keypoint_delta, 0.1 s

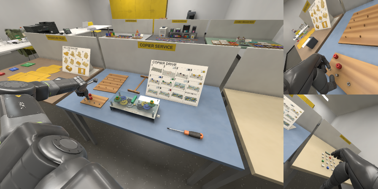R 568 374 -17, 24 91 35, 51 -42 75, 96, tips 15 -12 123, 21 106 124, 4 106 125, -13 107 122, -28 104 102. L -445 543 626, 0 100 0, 63 0 -77, 11, tips 17 -28 107, 18 -65 107, 6 -44 74, -10 -40 66, -21 -39 60. Base. Head 37 38. Camera 597, -1 64 77, 100 2 0

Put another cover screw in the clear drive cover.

R500500500t500500500r500500500 L500523500499500503505500496t500500500i500500500m500500500r500500500l500500500 B500500500
